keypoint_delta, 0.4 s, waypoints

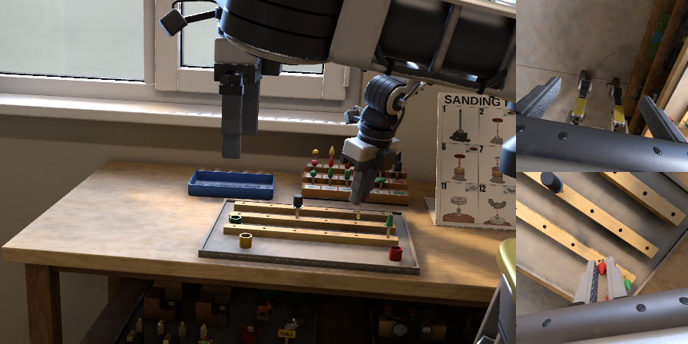R 212 403 1228, -12 98 16, 78 0 63, 13. L -13 188 794, 0 100 0, 16 0 99, 110. Base. Camera 502, 1 28 96, 100 -4 0

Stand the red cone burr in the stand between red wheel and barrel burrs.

R521488655516500521518500494 L500500500 B500500500
